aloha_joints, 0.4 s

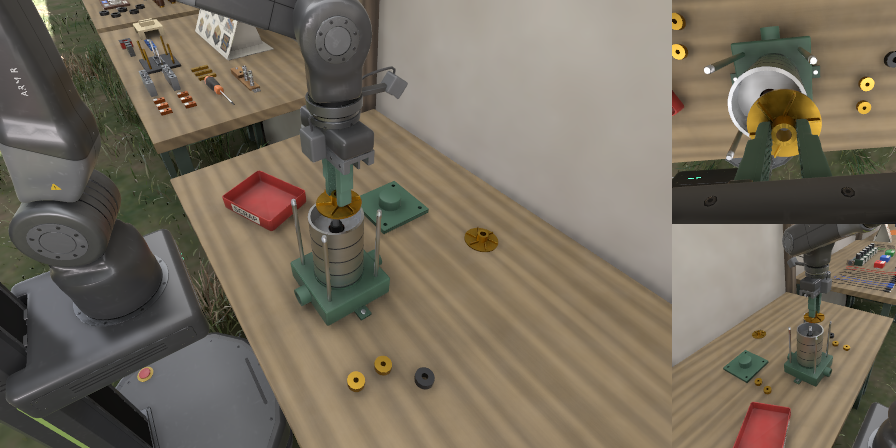R joints 19 19 94 0 68 -20, 419 -194 249, 0 0 -100, 1 -100 0, 21. Torso joints 433. Camera 206 -574 604, 34 63 -70, 86 -51 -4
[0.336, 0.323, 1.641, 0.001, 1.179, -0.352, 0.19, 0.433]

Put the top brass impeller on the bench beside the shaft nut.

[0.531, 0.389, 1.546, -0.002, 1.210, -0.544, 0.00, 0.433]
